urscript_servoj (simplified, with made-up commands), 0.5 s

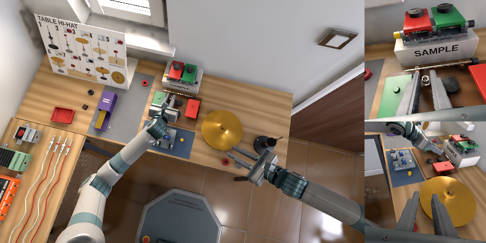R joints 62 60 -97 129 40 -24 -157, 491 -106 154, 34 72 -60, 90 -43 0, 26. L joints 16 24 -32 99 -5 -54 -139, 712 226 30, 82 0 -57, 0 -100 0, 20. Torso joints 794. Base. Camera 313 74 1051, 27 6 -96, 25 -97 1
right: servoj([1.0873, 1.0433, -1.6943, 2.2474, 0.7012, -0.4198, -2.7400])
right: rq_move(203)
left: servoj([0.2771, 0.4116, -0.5502, 1.7239, -0.0865, -0.9471, -2.4190])
left: rq_move(214)
set_torso([0.794])
set_base([0.000, 0.000, 0.0000])

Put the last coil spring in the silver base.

left: servoj([0.2763, 0.4121, -0.5484, 1.7236, -0.0819, -0.9419, -2.4161])
left: rq_move(254)
set_base([0.000, 0.000, -0.0001])
